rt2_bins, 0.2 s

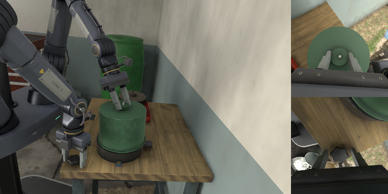R 369 -117 16, 0 0 -100, 99 -14 0, 62. L 487 35 200, 47 -18 -86, -35 -93 0, 44. Base. Camera 692 -621 526, -17 91 -38, 97 23 12

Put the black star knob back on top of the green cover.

0 128 129 128 128 128 128 203 128 128 128 128 128 128 174 128 128 128
